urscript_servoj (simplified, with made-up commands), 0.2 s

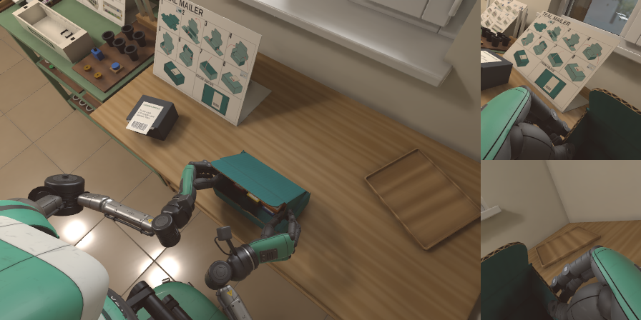R joints 37 40 -65 128 -33 -91 146, 509 -104 105, 83 34 -45, 45 -88 16, 0, tips 15 37 124, 25 54 126, 6 49 125, -10 43 56, -22 42 51. L joints 38 38 -65 129 -35 -98 145, 502 112 113, 85 -26 -45, -37 -91 -18, 2, tips 15 -33 125, 21 -52 126, 4 -49 124, -12 -47 122, -27 -50 109. Torso joints 204. Base. Camera 267 -259 870, 33 39 -86, 65 -75 -9
right: servoj([0.6447, 0.7037, -1.1263, 2.2410, -0.5752, -1.5847, 2.5410])
right: rq_move(255)
right: set_thumb([0.015, 0.037, 0.124])
right: set_index([0.025, 0.054, 0.126])
right: set_middle([0.006, 0.049, 0.125])
right: set_ring([-0.010, 0.043, 0.056])
right: set_little([-0.022, 0.042, 0.051])
left: servoj([0.6611, 0.6710, -1.1425, 2.2481, -0.6049, -1.7036, 2.5263])
left: rq_move(249)
left: set_thumb([0.015, -0.033, 0.125])
left: set_index([0.021, -0.052, 0.126])
left: set_middle([0.004, -0.049, 0.124])
left: set_ring([-0.012, -0.047, 0.122])
left: set_little([-0.027, -0.050, 0.109])
set_torso([0.204])
set_base([0.000, 0.000, 0.0000])

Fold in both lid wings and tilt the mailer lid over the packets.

right: servoj([0.6463, 0.7057, -1.1275, 2.2384, -0.5653, -1.5764, 2.5336])
right: set_thumb([0.012, 0.054, 0.117])
right: set_index([0.022, 0.043, 0.121])
right: set_middle([0.006, 0.044, 0.122])
left: servoj([0.6643, 0.6688, -1.1431, 2.2436, -0.5982, -1.6989, 2.5184])
left: rq_move(233)
left: set_thumb([0.015, -0.030, 0.125])
left: set_index([0.021, -0.058, 0.126])
left: set_middle([0.004, -0.055, 0.125])
left: set_ring([-0.012, -0.053, 0.122])
left: set_little([-0.028, -0.054, 0.109])
set_base([0.000, 0.000, 0.0001])
